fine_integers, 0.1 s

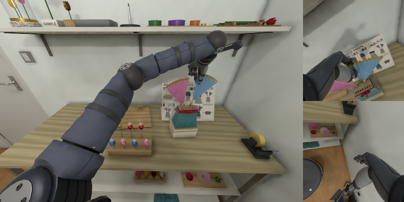R 331 -380 166, -41 11 -91, 88 -24 -42, 96, tips 15 -12 123, 21 106 124, 4 106 125, -13 107 122, -28 104 102. L 701 133 375, 16 -8 -98, -79 -61 -8, 1, tips 15 -38 125, 24 -54 126, 6 -54 126, -10 -43 56, -22 -41 51. Base. Head 34 32. Camera 125 50 568, 71 48 -52, 56 -83 0
33112,-38029,16601,-22027,-16864,3747,9600,1494,-1207,12305,2111,10567,12423,395,10634,12532,-1255,10670,12162,-2815,10437,10222,70073,13327,37452,-28013,13900,-2806,111,1489,-3789,12458,2414,-5426,12584,642,-5375,12636,-987,-4295,5620,-2163,-4149,5113,0,0,0,5962,5507

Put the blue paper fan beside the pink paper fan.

33093,-38010,16592,-22028,-16865,3748,9600,1492,-1200,12307,2112,10562,12425,393,10631,12533,-1256,10666,12164,-2816,10434,10224,70001,13252,37018,-27995,13899,-2743,0,1655,-5078,12043,2287,-4886,12399,577,-4682,12319,-998,-4321,5608,-2095,-4063,5179,0,-1,-1,5941,5511
